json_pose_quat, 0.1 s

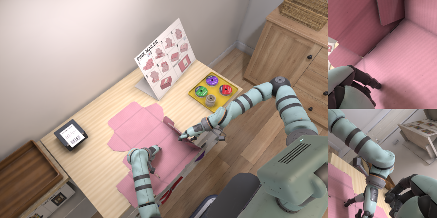R 430 -51 159, 21 35 -91, 47 78 41, 29, tips 13 10 91, 13 68 91, 5 37 63. L 524 63 11, 0 -1 -100, -17 99 -1, 59, tips 13 11 102, 13 -86 105, 6 -36 63. Base. Camera 179 330 1131, 39 -38 -84, -72 -69 -2
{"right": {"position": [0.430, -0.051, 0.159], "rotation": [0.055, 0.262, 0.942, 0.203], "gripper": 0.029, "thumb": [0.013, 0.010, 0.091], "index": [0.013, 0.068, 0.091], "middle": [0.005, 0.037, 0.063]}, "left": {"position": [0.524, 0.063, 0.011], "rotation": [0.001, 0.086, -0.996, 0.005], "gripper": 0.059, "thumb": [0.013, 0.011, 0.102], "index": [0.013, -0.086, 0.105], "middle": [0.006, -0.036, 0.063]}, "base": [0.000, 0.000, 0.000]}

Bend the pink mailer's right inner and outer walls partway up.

{"right": {"position": [0.430, -0.055, 0.185], "rotation": [0.052, 0.272, 0.940, 0.199], "gripper": 0.045, "thumb": [0.014, -0.004, 0.102], "index": [0.013, 0.080, 0.104], "middle": [0.005, 0.037, 0.062]}, "left": {"position": [0.523, 0.065, 0.000], "rotation": [0.003, 0.086, -0.996, 0.000], "gripper": 0.045, "thumb": [0.013, 0.005, 0.103], "index": [0.015, -0.074, 0.107]}}
